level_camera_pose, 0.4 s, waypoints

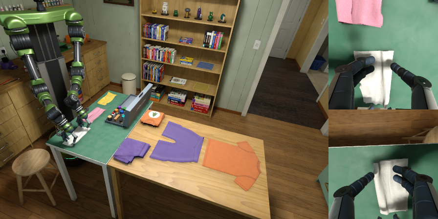R -622 1051 1023, 1 100 0, -96 1 28, 41, tips 0 -29 145, 12 29 146, -12 29 147. L -572 1051 1184, 1 100 -1, 94 -1 -34, 34, tips 0 25 144, 12 -26 146, -12 -27 146. Base. Camera 1895, 3 58 81, 100 -6 0
R344763506501600500404501528041t500500500i500500500m500500500 L357763546501600499594499466034t500500500i500500500m500500500 B500500500

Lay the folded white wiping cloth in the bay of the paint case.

R345762506499600500403499525046t500496500i500502500m500502500 L358762546499600500595502468046t500508502i500495501m500496501
